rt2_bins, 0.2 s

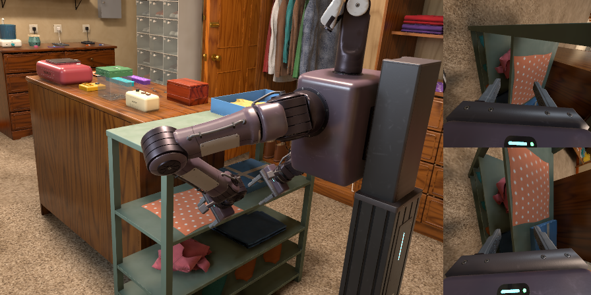R 411 -111 687, 66 17 -73, 74 0 67, 70. L 411 149 687, 66 -14 -74, 75 0 67, 71. Base. Camera -486 1027 1362, 65 -68 -33, -71 -70 5

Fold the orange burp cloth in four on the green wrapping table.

0 129 128 127 128 128 128 92 129 128 126 128 128 128 91 128 128 128
